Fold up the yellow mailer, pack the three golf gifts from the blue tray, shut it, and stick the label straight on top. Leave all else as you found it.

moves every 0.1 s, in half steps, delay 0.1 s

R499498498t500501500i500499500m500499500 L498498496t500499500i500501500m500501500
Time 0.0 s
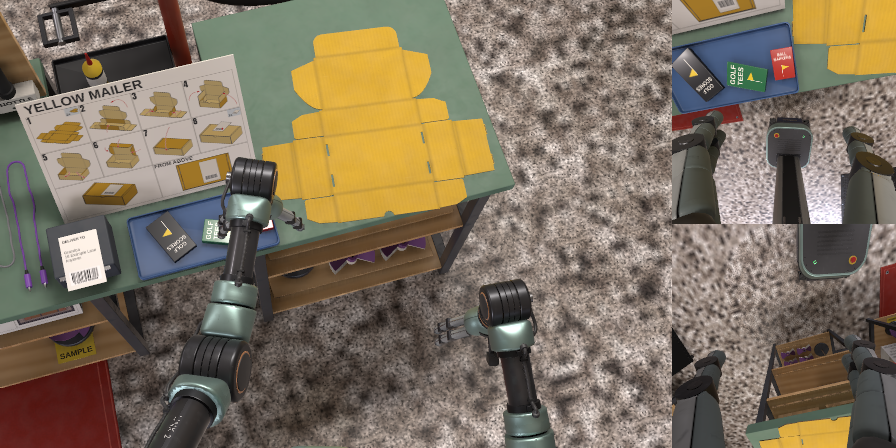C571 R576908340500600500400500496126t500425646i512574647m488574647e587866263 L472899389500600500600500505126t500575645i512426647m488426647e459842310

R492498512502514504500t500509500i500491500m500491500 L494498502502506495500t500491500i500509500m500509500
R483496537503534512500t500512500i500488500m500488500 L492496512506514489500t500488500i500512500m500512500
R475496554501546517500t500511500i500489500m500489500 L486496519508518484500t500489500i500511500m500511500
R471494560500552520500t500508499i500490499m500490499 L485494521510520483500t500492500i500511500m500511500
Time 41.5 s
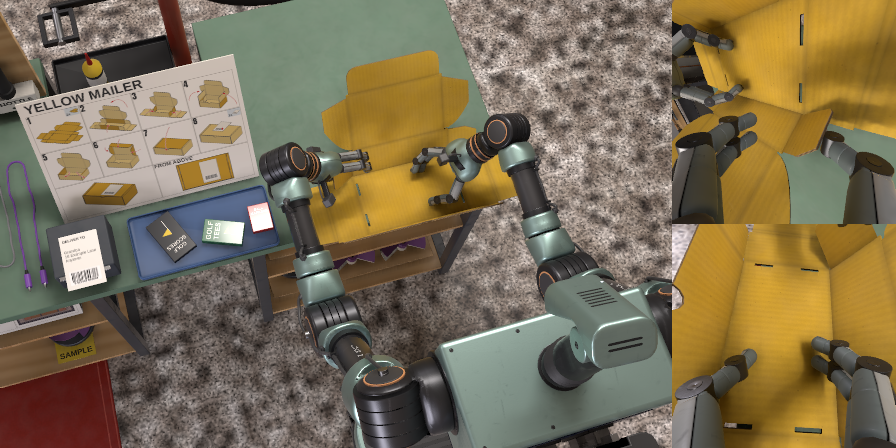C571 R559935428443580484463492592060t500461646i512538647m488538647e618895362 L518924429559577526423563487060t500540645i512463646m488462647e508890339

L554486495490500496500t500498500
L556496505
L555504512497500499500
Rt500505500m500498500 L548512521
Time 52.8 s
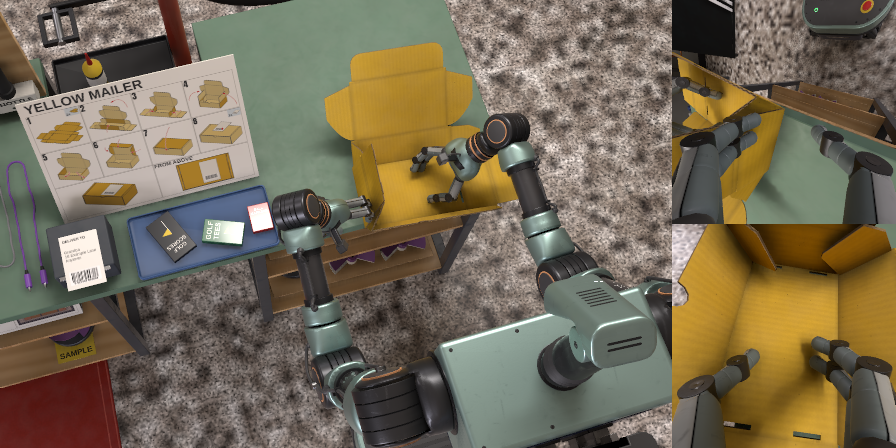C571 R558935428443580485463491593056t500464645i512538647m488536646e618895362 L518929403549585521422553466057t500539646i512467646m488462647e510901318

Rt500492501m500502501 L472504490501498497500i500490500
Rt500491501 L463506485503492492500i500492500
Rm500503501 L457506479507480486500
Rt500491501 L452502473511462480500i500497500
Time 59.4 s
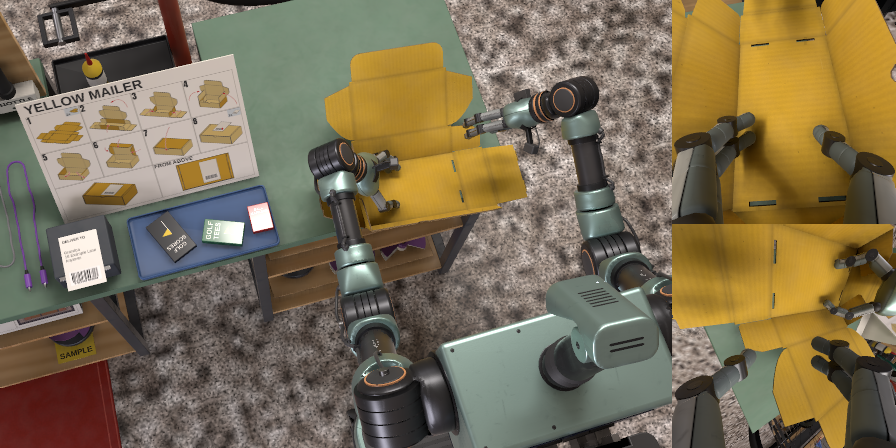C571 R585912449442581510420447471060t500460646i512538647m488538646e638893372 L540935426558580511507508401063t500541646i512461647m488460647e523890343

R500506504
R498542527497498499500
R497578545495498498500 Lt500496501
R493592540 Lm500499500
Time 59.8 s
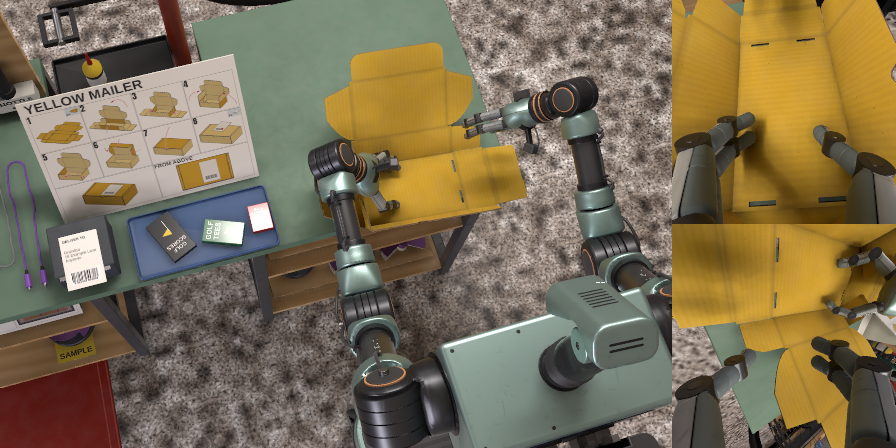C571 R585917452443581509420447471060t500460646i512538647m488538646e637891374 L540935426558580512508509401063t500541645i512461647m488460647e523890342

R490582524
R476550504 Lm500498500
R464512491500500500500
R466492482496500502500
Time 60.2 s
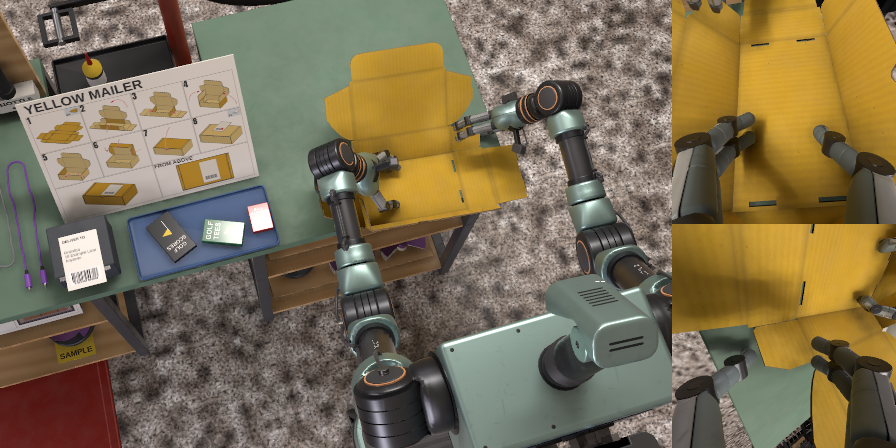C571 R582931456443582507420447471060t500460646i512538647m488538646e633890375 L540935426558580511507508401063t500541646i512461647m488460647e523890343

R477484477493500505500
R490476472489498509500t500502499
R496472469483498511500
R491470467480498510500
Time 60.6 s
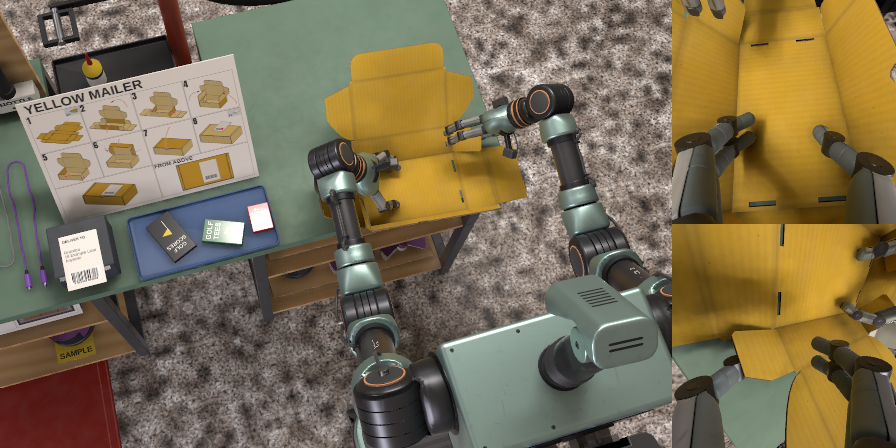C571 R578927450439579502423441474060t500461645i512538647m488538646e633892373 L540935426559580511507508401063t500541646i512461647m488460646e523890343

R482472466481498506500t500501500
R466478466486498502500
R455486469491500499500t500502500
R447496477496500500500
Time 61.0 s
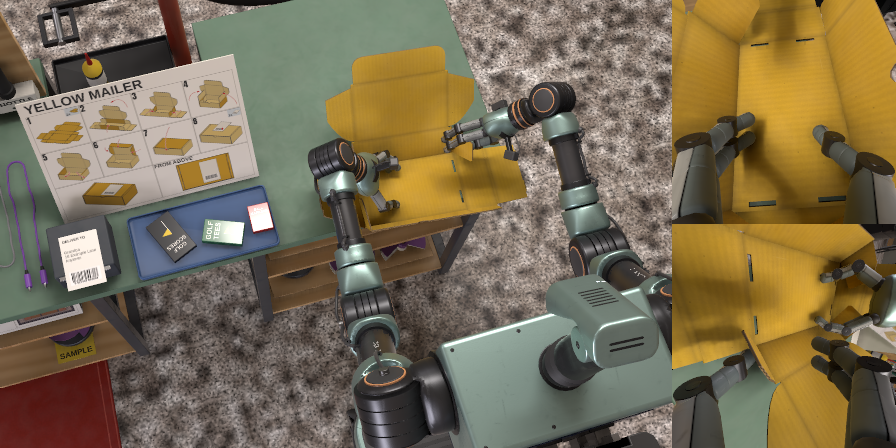C571 R573921443436577493426436480060t500460645i512538647m488538646e630892372 L540935426558580511507508401063t500541646i512461647m488460646e523890343

R446504486 Lm500499500
R449510497
R455516506
R463518511
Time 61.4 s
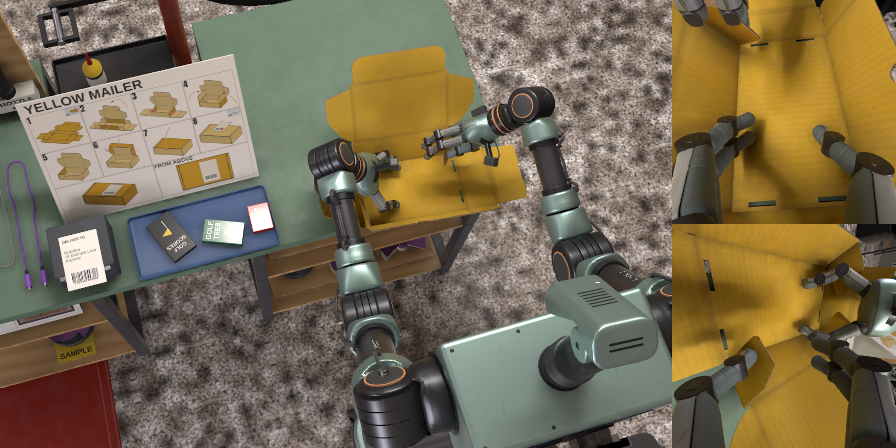C571 R562922441436577492426436481060t500461645i512538647m488538646e622891371 L540935426559580511507508401063t500541646i512461647m488460646e523890343

R471518514 Lm500500501
R480514515t500501501
R489510511
R496506506 Lt500496500
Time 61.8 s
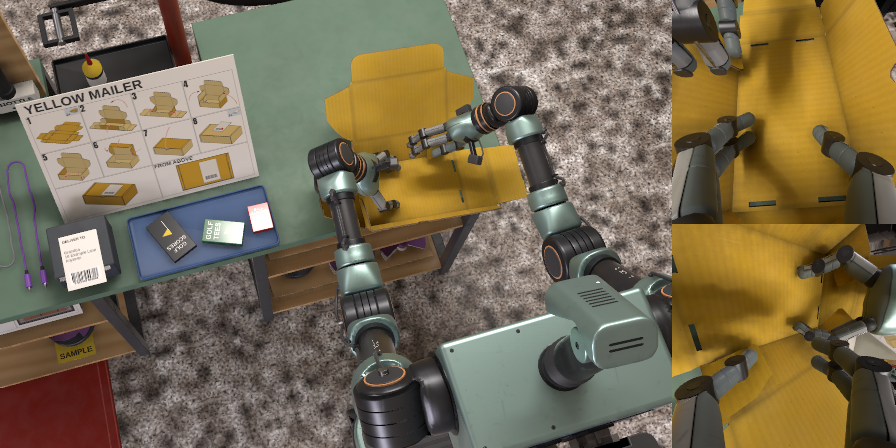C571 R557926443436577491426436481058t500462646i512538647m488538646e619888373 L540935426559580511507508401063t500541646i512461647m488460647e523890343

hold
hold
R502500499t500499500
R510492494
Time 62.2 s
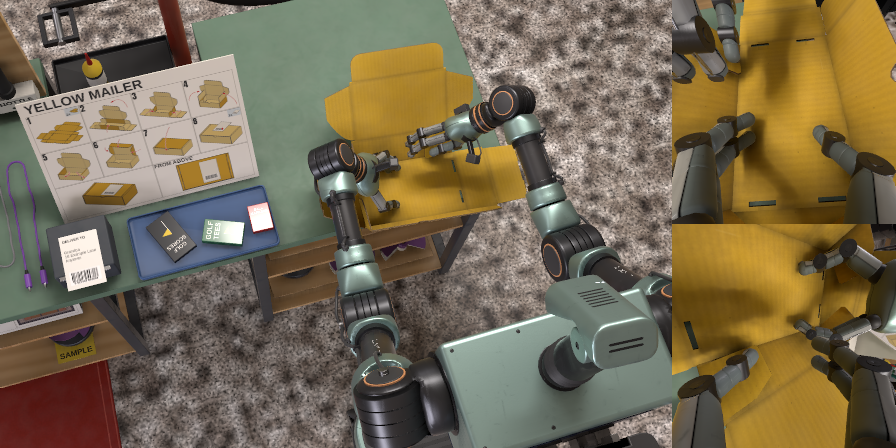C571 R557926443436577492426436481058t500463646i512538647m488538646e619888373 L540935426558580511508509401063t500541645i512461647m488460647e523890342

R522484486
R538480486t500499499
R548480491
R552484500
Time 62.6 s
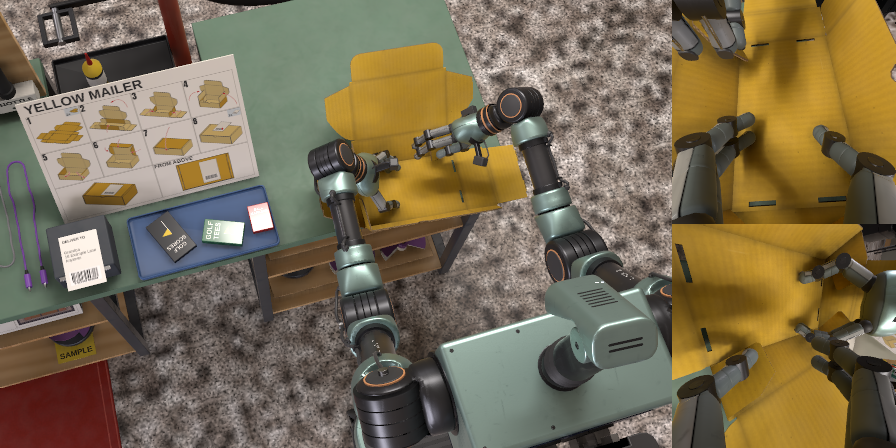C571 R562923441436577492426436481059t500462646i512538647m488538646e624892371 L540935426558580511508509401063t500541645i512461647m488460647e523890342

R552494511
R552504521
R556508524501500502500 Lt500496501
R569496495501506502500
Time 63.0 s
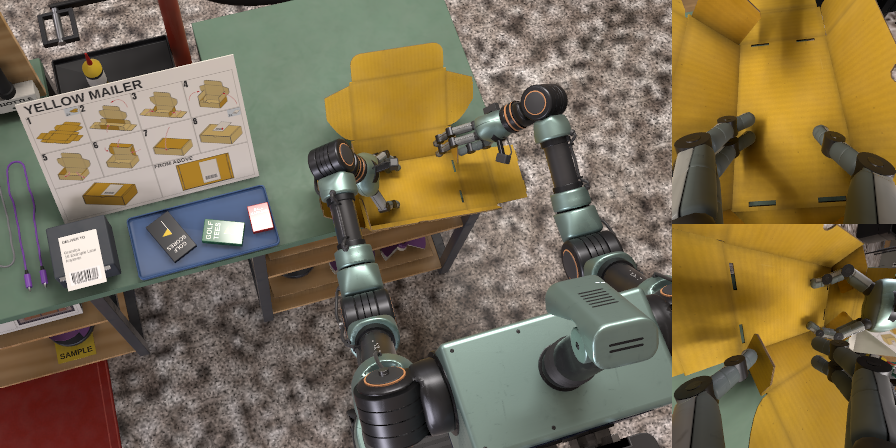C571 R574922443436576492426436481059t500461645i512538647m488538646e633892373 L540935426558580511508509401063t500541645i512461647m488460647e523890342

R578484454498512501500
R570486419496526500500 Lm500499500
R552494400494538500500
R541500390493544503500
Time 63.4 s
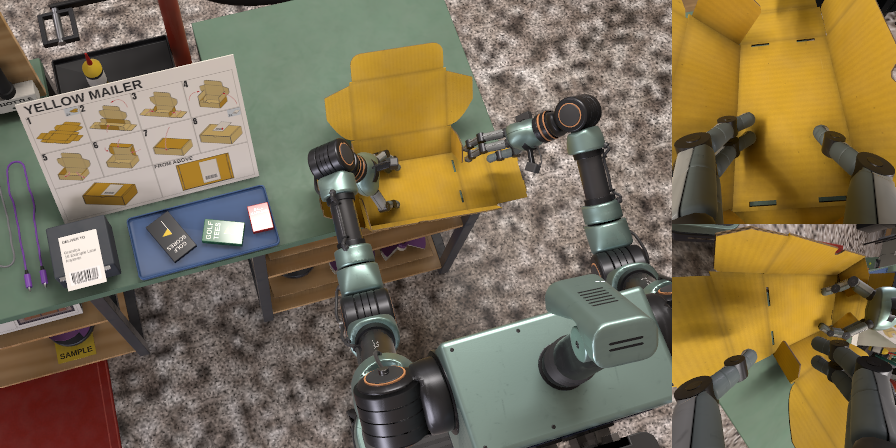C571 R589919432435576500424435493059t500461645i512538647m488538646e650900356 L540935426558580511507508401063t500541646i512461647m488460647e523890343

R536500394491544504500
R522500428493530503500
R507500471496514502500
hold
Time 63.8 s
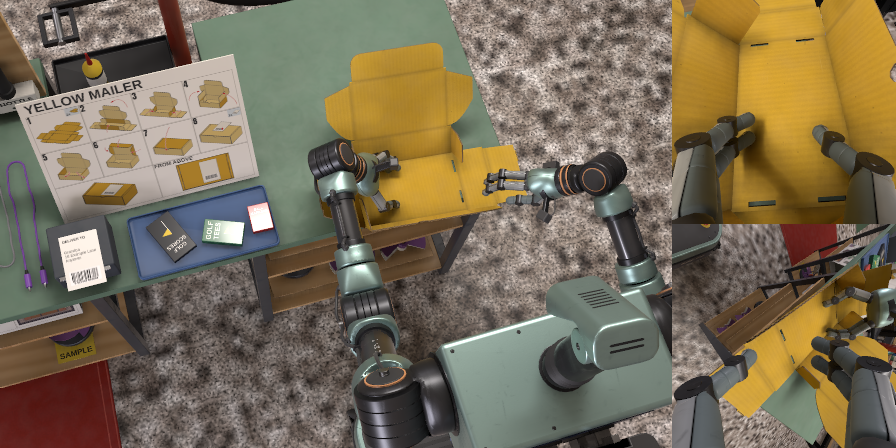C571 R595919414436575514426434515059t500461645i512538647m488538646e662902339 L540935426558580511507508401063t500540646i512461647m488459647e522890343

Lm500501500
Lm500501500
hold
R499502503
R500502504 Lm500501500
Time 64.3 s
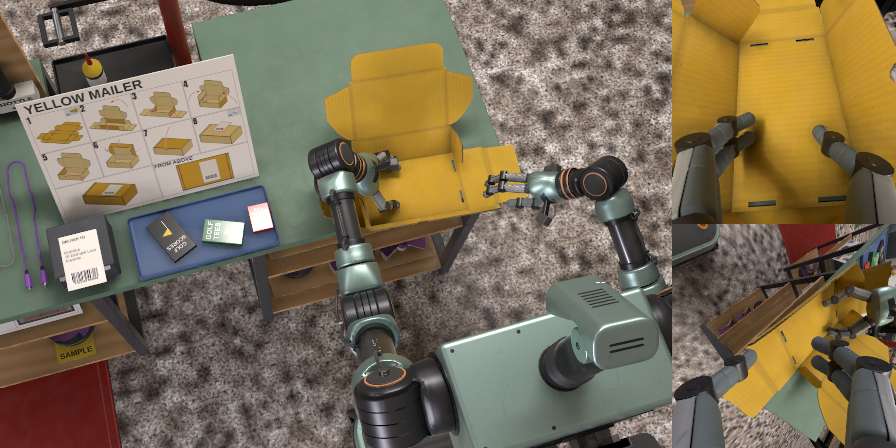C571 R595919415436575514426434515059t500461645i512538647m488538646e662902339 L540935426558580511507508401063t500541646i512461647m488460646e522890343

hold
hold
hold
R498534496
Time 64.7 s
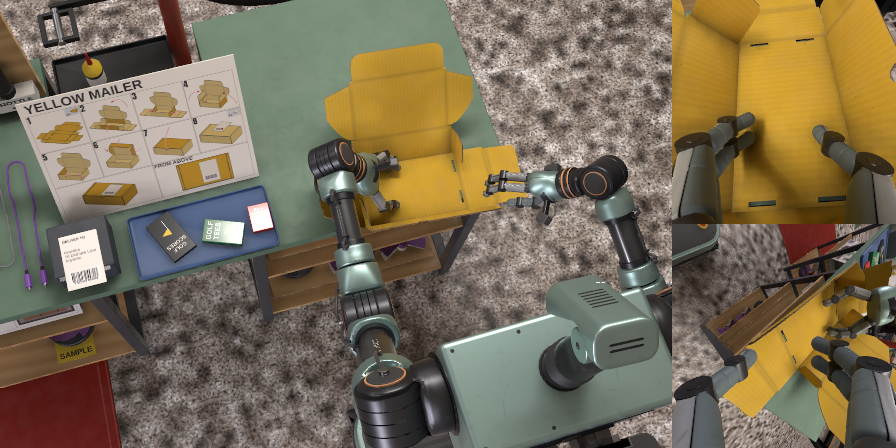C571 R595919415436575514426434515059t500461645i512538647m488538646e662902339 L540935426558580511507508401063t500541646i512461647m488460646e522890343

R494562490 Lt500497500
R476546490
R463516494 Lm500502500
R460496508500496500500
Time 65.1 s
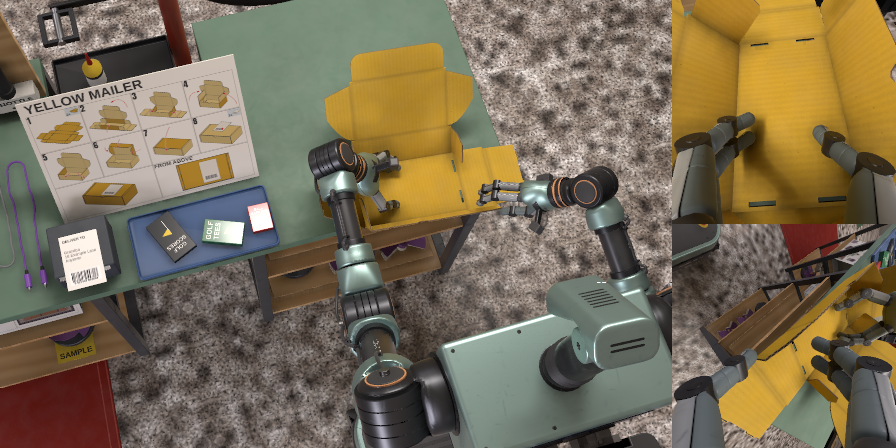C571 R591928413436575514426434515059t500461645i512538647m488538646e655905334 L540935426558580511507508401063t500541645i512461647m488460646e523890343

R465492519500492500500
R474488531500488500500
R478484535500484500500 Lm500502501
R472484538500480500500
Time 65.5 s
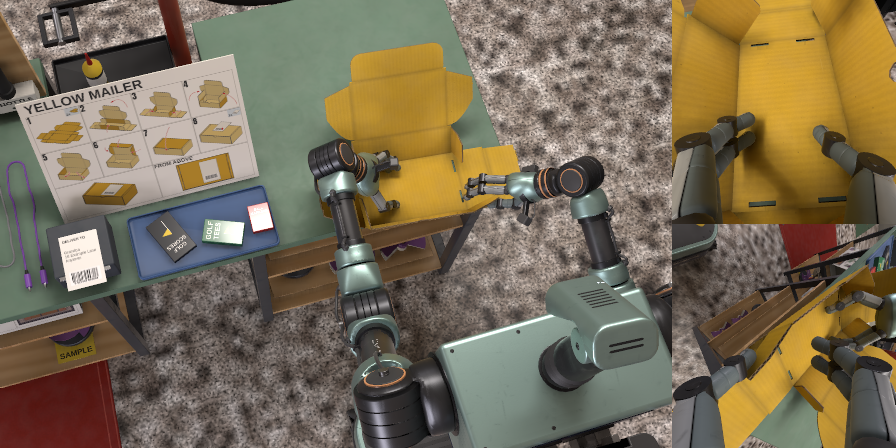C571 R585926418435575508425434509060t500460645i512538647m488538646e647905342 L540935426558580511507508401063t500541645i512461647m488460646e523890343

R462486533500476500500t500501501
R452490525499472503500 Lt500496501
R447492513500468506500
R447498498499468509500t500502500
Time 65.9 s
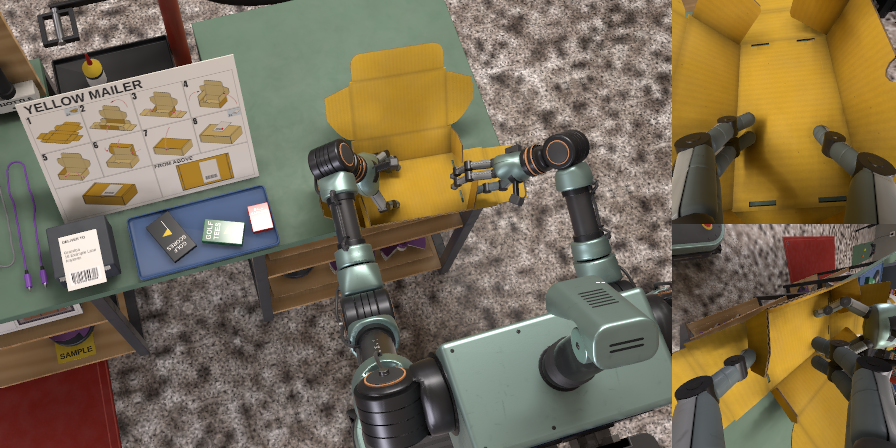C571 R576923423433574495427432494061t500460646i512538647m488538646e637902353 L540935426558580511508509401063t500541645i512461647m488461647e523890342

R450502489499472509500
R455508480499482507500 Lm500501500
R464510476500494504500
R473512472499500503500
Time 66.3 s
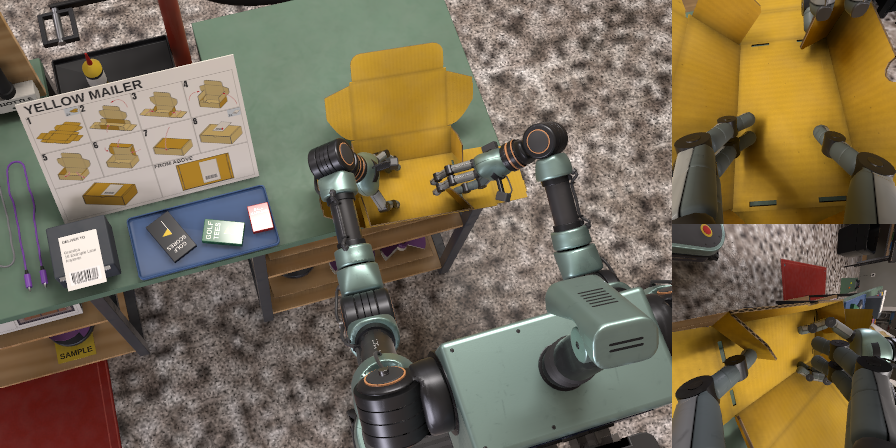C571 R566924419430570485432429485060t500461646i512538647m488538646e629901354 L540935426558580511507508401064t500541646i512461647m488461647e523890343

R480512474499500503500 Lt500495501
R489510479
R494506485t500501499 Lm500501500
hold
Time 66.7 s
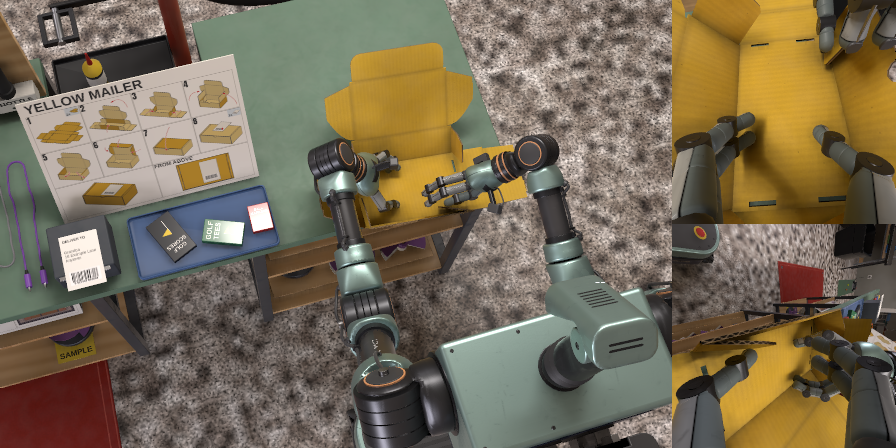C571 R564926414430569485432428485059t500462646i512538647m488538646e627902349 L540935426559580511507508401063t500541646i512461647m488460647e523890343

R499502498 Lt500495500
hold
R502500504
R506496515
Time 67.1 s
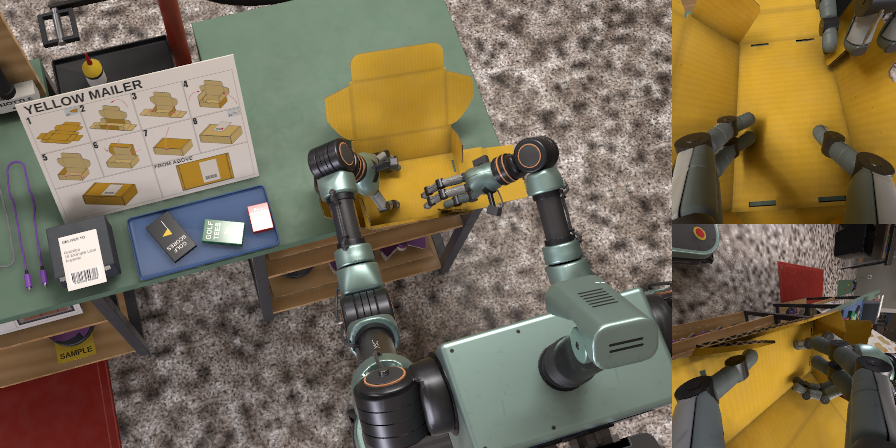C571 R564926414429569485432428485058t500462645i512538647m488538646e627902349 L540935426559580511507508401063t500541645i512461647m488460647e523890343

R511492526
R508492520t500499501
R502496510
Rt500499501
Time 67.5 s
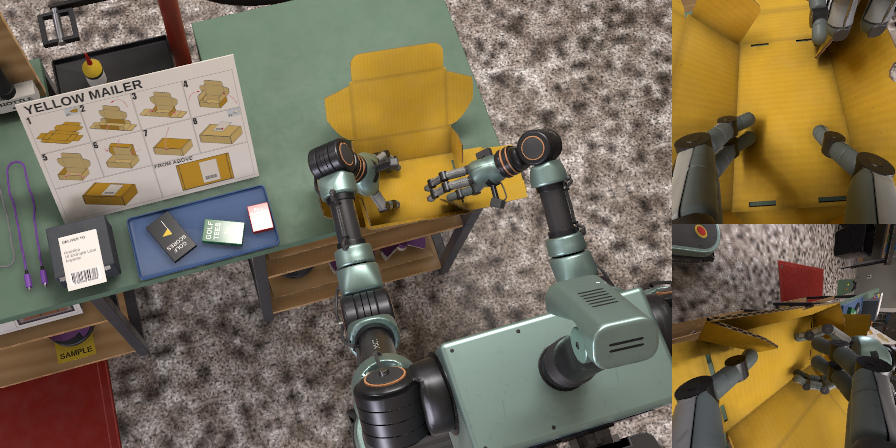C571 R565925418429569485432428485059t500462645i512538647m488538646e628901352 L540935426558580511507508401063t500541645i512461647m488460646e523890343

hold
R503500503t500495500i500504500m500504500
R517494515501502497500t500485499i500512500m500512500
R533488527501504493500t500477498i500520500m500520500
R542488528501514493500t500471498i500521500m500525500
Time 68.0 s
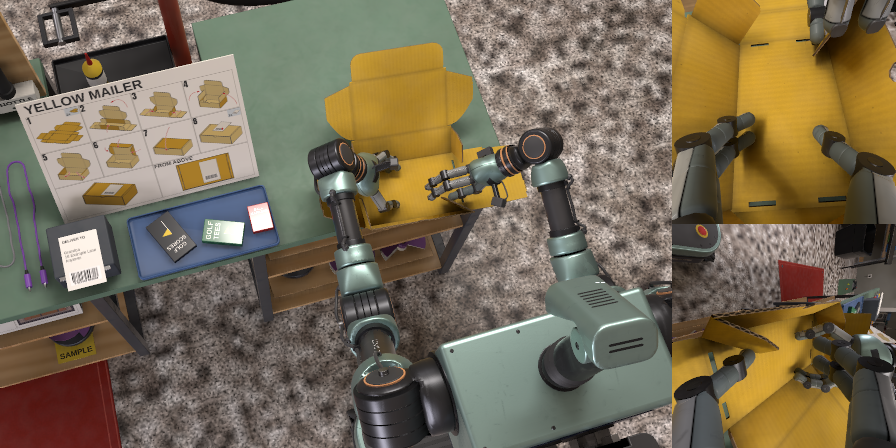C571 R568924419430570486431429485075t500452646i512545647m488545646e631901355 L540935426559580511507508401063t500541645i512461647m488460646e523890343

R547494519501524493500t500477500i500525500m500525500
R554502505501528493500
R558502499500526494500i500511499
R562488504490522498500t500498500
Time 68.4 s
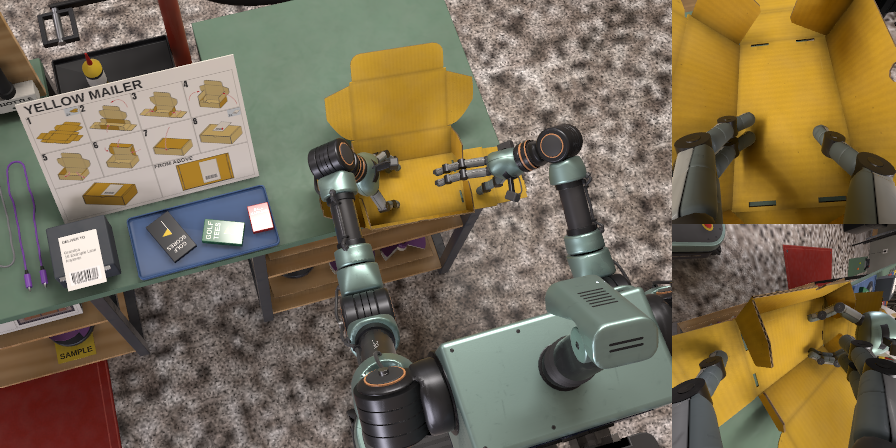C571 R578923423433574497426433496126t500426645i512573647m488573647e641903351 L540935426559580511507508401063t500541645i512461647m488460646e523890343

R562472513482522503500t500499500
R536474519470526511500
R509482522460532513500
R492488523456536514500
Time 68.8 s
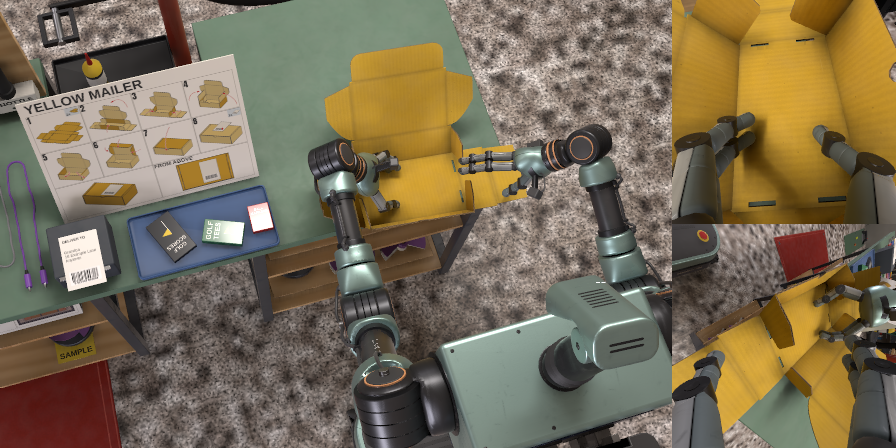C571 R588919425430571498430432521126t500424645i512574646m488574647e652900355 L540935426558580511507508401063t500541645i512461647m488460646e522890343

R488490522455536512500 Lm500502501
R488492522455534512500 Lt500495501
R486492523453534513500
R486492523453534513500 Lm500502500
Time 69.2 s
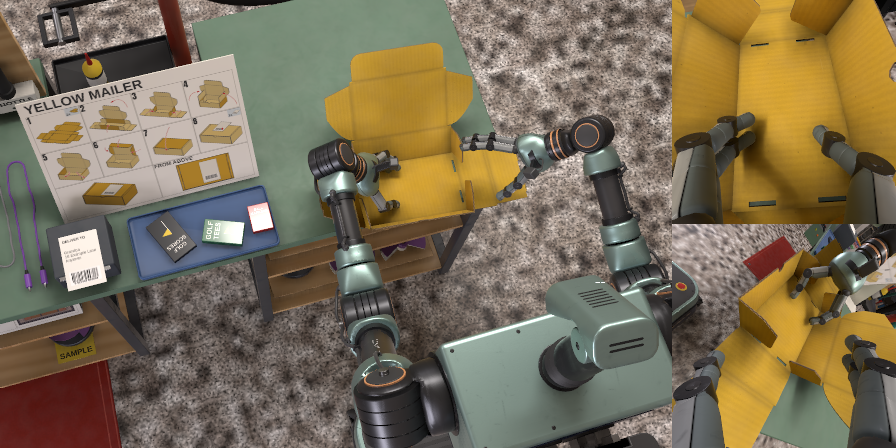C571 R586916430422563495447439558126t500424645i512574646m488574647e652899359 L540935426558580511507509401063t500541646i512461647m488460647e523890343

R484492524453532511500 Lt500495501
R487490525453532511500
R487490525451532512500
R488488524451530512500
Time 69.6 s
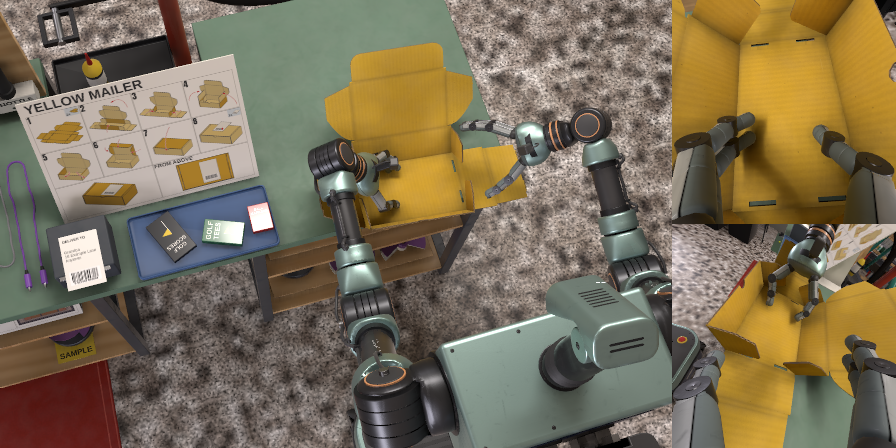C571 R583914435416554494469461587126t500424645i512574646m488574647e651897363 L540935426558580511507508401063t500541646i512461647m488460647e523890343

R488488524451528512500
R488488524451526512500
R490488524453524511500
R494492516468516507500 Lt500495500
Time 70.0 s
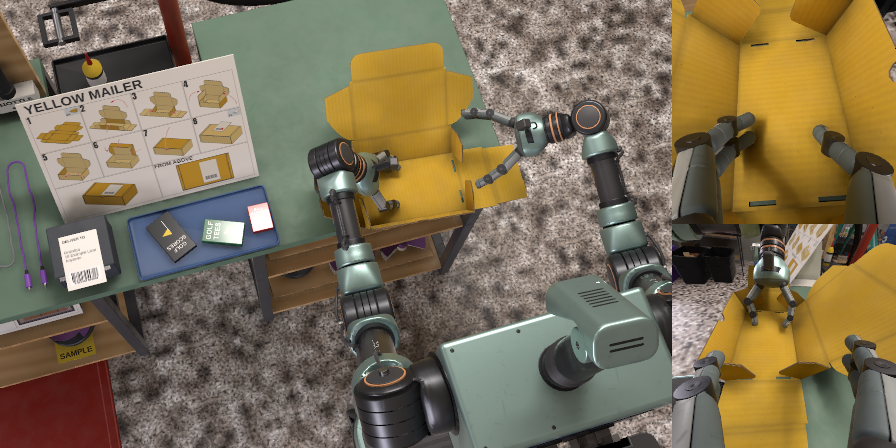C571 R581911439410543493490494599126t500424645i512574646m488574647e650895367 L540935426558580511507508401063t500541646i512461647m488460647e522890343

hold
R498500501
hold
Rt500493497
